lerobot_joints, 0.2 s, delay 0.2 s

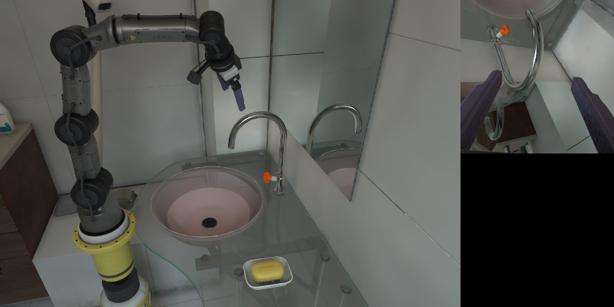R joints 8 2 2 86 33 77 -28, 407 70 1215, 29 49 -82, -34 85 40, 80. Camera 231 -749 1516, 17 85 -50, 98 -21 -2
{"j1.pos": 8.1, "j2.pos": 2.4, "j3.pos": 2.0, "j4.pos": 86.5, "j5.pos": 33.0, "j6.pos": 76.8, "j7.pos": -28.2, "grip.pos": 99}

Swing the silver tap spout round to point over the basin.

{"done": true}
